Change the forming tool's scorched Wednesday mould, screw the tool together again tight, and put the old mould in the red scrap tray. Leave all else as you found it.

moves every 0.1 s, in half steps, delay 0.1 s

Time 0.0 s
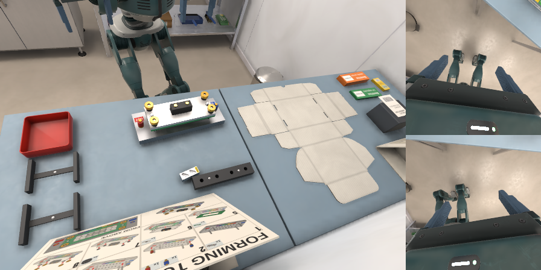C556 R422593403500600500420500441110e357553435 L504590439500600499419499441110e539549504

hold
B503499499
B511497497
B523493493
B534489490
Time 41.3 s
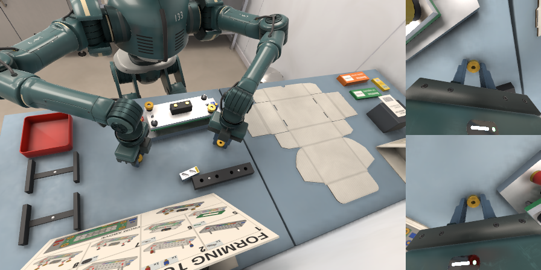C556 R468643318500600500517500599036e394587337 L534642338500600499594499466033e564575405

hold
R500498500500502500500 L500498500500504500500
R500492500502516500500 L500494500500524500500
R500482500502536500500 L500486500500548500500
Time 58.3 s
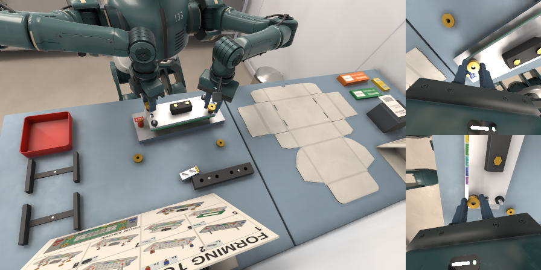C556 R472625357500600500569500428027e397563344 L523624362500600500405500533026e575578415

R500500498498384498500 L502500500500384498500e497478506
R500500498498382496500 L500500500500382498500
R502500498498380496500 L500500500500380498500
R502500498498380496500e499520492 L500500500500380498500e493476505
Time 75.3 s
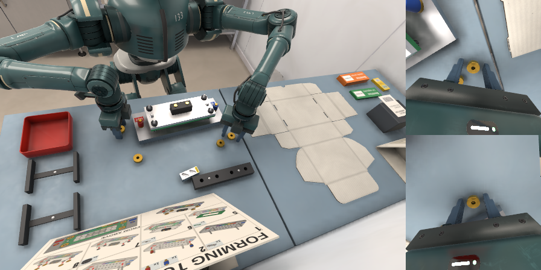C556 R450643343500600500496500600044e374591345 L544642346500600500595500469045e573574414

R500478500500488500500e498484502 L500482500500512500500
R500454500500480500506 L502460500500520500500
R500426500500474500500 L502434500502526500500
R492412497500472500519 L492418501502530500503
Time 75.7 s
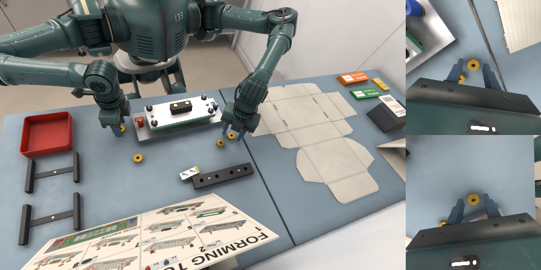C556 R450638343500600500487500599047e374588346 L544638346500600500592499461045e573572415

R479412492500470500500 L480408504500532500500e485460506
R468434488500472500523 L459418511500532500512e480460504
R468464488498478500500 L434440518500530500500e478468499
R477488491500486500500 L416468524502530500516e477478493
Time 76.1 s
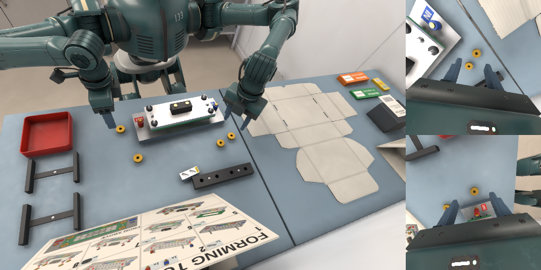C556 R446620341500600500467500594075e372584348 L540619348500600500581500441056e570565416

R489498495500494500500 L406486527500532500500e474482487
R498502498500498500500 L401498530500532500517
L399502528500530502500
L402500527500530502516
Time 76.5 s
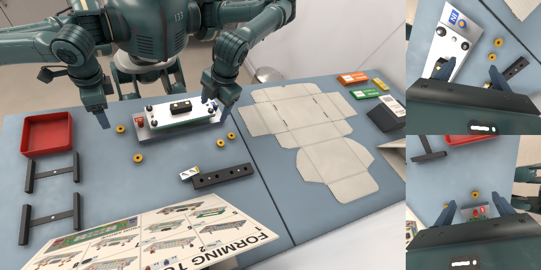C556 R443619340500600500460500592082e370584349 L520615353501600500565499424081e564561413

L412500526502532500500
L430500520500528500516
L453502511500522502500
L475500507500516502500
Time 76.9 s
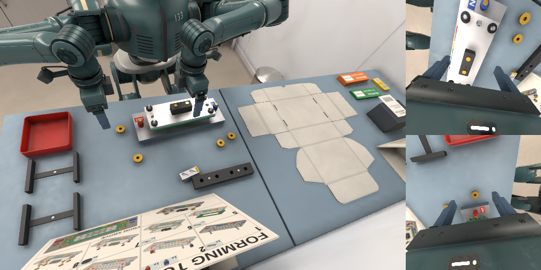C556 R443619340500600500460500592082e370584349 L501615358501600500546499411106e556559408

hold
L498500500
hold
hold
L500514500
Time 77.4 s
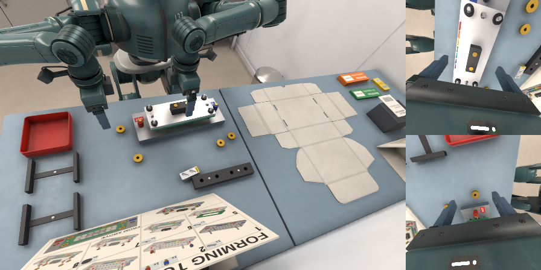C556 R443619340500600500460500592082e370584349 L498615359500600500539500408110e555560407

L500530500
L500552500
L498566500e503520488
L498562500e501518490
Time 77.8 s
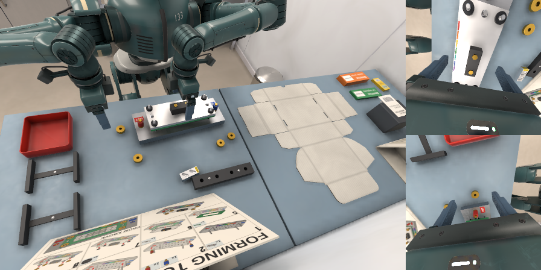C556 R443619340500600500460500592082e370584349 L498621359500600500540500408110e556562406

R500500500 L498544500
L500530500
L500520500
L500510500
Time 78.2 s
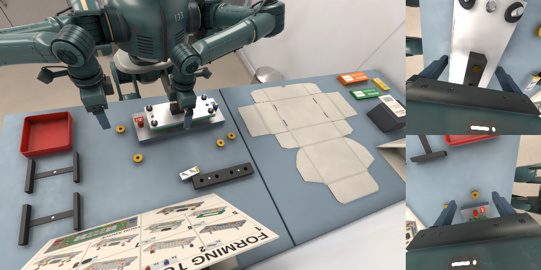C556 R443619340500600500460500592082e370584349 L497632359500600500540500408110e556566404

hold
L500500500
L500500500500500500464
hold
hold
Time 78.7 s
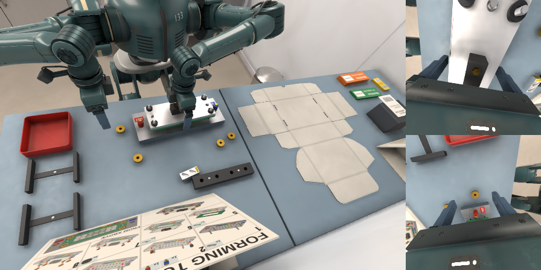C556 R443619340500600500460500592082e370584349 L497633359500600500540500408108e556566404

hold
hold
L500500500
hold
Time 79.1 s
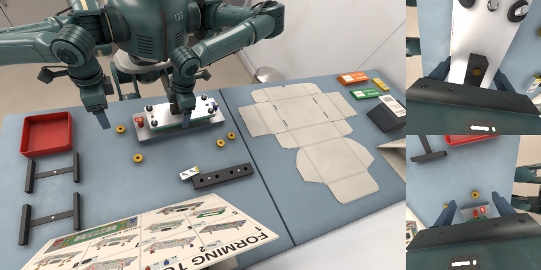C556 R443619340500600500460500592082e370584349 L497633359500600500540500408088e556566404

hold
L500492500
L500484500
L500474500
L500466498
L500458498
L500458500
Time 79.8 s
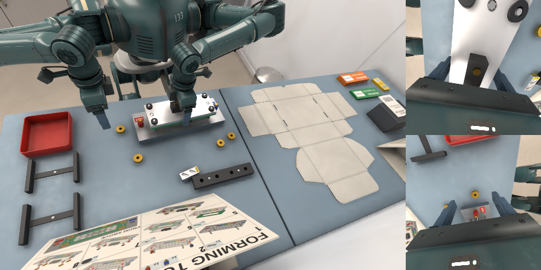C556 R443619340500600500460500592082e370584349 L498630359500600500540500408088e556565404

L500462500500498500500
L502466500
L506464501
R502500502 L517462506
